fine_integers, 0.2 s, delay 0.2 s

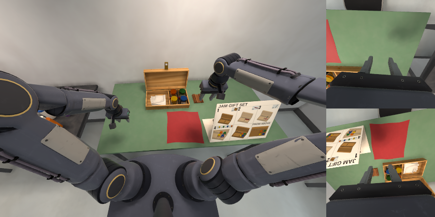R 431 -237 331, 12 0 -99, 0 100 0, 45. L 370 243 193, 12 0 -99, 0 100 0, 45. Base. Head 0 55. Camera 44 -1 789, 57 0 -82, 0 -100 0
43092,-23677,33138,-35,30165,-36,4506,37025,24269,19255,-24,30169,19,4548,0,0,0,-17,9612

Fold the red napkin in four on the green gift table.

43103,-23583,33145,-43,30174,-55,4506,37032,24344,19234,-24,30167,-6,4548,-1074,-1147,-2321,-19,9609
